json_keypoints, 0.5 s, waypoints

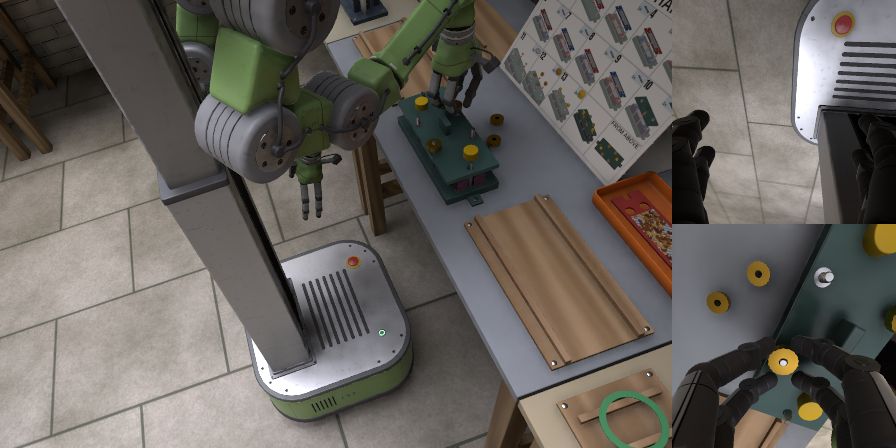R 396 -16 891, 0 0 -100, -90 -44 0, 13, tips 18 -15 147, 18 14 146, -18 14 146, -18 -14 147. L 66 215 526, -24 12 -96, -2 -99 -12, 126, tips 18 74 147, 18 -74 147, -18 -74 147, -18 74 147. Base. Camera 21 -769 1601, 7 62 -78, 94 -30 -15
{"right": {"points": [395.6, -15.8, 1010.8, 410.2, -8.8, 890.8, 381.0, -23.3, 890.8], "thumb": [18.1, -14.6, 146.7], "index": [18.4, 14.0, 146.3], "middle": [-18.4, 14.2, 146.4], "ring": [-18.4, -14.3, 146.5]}, "left": {"points": [95.2, 200.2, 641.0, 64.8, 142.5, 516.5, 67.0, 287.5, 534.6], "thumb": [18.4, 74.0, 146.6], "index": [18.4, -74.1, 146.5], "middle": [-18.4, -74.1, 146.5], "ring": [-18.4, 74.1, 146.5]}, "base": [0.0, 0.0, 0.000]}

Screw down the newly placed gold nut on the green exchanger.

{"right": {"points": [395.5, -15.8, 1008.1, 395.0, -0.3, 888.1, 396.6, -32.0, 888.2], "thumb": [18.1, -13.1, 146.7], "index": [18.4, 13.2, 146.4], "middle": [-18.4, 13.0, 146.7], "ring": [-18.4, -12.9, 146.6]}, "left": {"points": [95.6, 200.1, 640.8, 65.1, 142.3, 516.4, 67.3, 287.3, 534.4]}, "base": [0.1, -0.1, 0.000]}
